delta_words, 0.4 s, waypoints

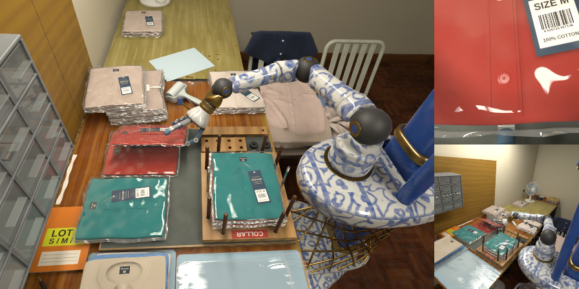R -97 810 743, -61 67 -42, 42 72 54, 141, tips 0 -112 126, 94 54 130, -13 8 146. Base. Camera 856, 4 74 67, 100 -5 0

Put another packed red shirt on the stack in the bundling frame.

R up 2 near 4 tipaway 6 ccw 1 tipleft 1 open 1t500499499i505506495m500501500 B500500500
